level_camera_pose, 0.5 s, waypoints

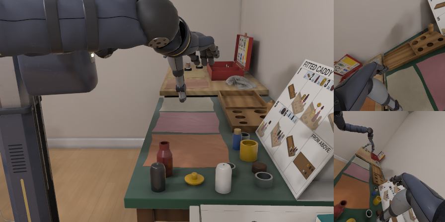R 49 118 627, 22 87 45, 37 -50 78, 96, tips 15 -12 123, 21 106 124, 4 106 125, -13 107 122, -28 104 102. L 47 151 1366, 0 100 0, -99 0 -16, 96, tips 15 12 123, 21 -106 124, 4 -106 125, -13 -107 122, -28 -104 102. Base. Camera 1150, -1 29 96, 100 3 0
R512530407522587545537450578096t500500500i500500500m500500500r500500500l500500500 L512538591500600500401500484096t500500500i500500500m500500500r500500500l500500500 B500500500

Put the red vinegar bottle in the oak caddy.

R512529407522587545538450578096 L512538592500600500401500484096 B500500338
